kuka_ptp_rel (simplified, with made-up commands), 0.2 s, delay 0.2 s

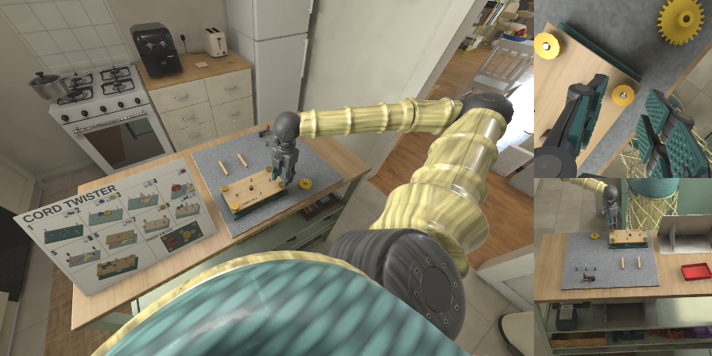R joints 118 84 54 137 -94 -83 130, 472 -382 1021, 0 0 -100, -98 -22 0, 42. Torso joints 749. Base. Head -36 50. Camera 113 -46 1593, 52 -38 -76, -59 -81 0

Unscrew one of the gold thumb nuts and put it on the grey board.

PTP_REL {A1 -3.00, A2 -0.21, A3 0.30, A4 -0.29, A5 -2.09, A6 1.74, A7 0.22}
